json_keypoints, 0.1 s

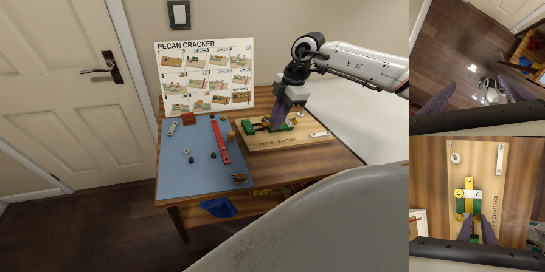R 390 -488 60, 0 0 -100, -90 43 0, 24. L 347 349 190, 1 0 -100, 33 -94 0, 128. Base. Head -29 46. Camera 140 -40 442, 61 -34 -72, -49 -87 0
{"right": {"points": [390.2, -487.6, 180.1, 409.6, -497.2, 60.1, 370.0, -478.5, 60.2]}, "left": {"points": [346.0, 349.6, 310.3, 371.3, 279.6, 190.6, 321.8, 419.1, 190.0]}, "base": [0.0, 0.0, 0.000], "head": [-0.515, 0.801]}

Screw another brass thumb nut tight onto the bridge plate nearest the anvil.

{"right": {"points": [391.0, -487.0, 180.3, 399.8, -498.9, 60.2, 381.2, -475.3, 60.3]}, "left": {"points": [346.1, 349.9, 309.9, 371.3, 279.9, 190.2, 321.9, 419.3, 189.6]}}
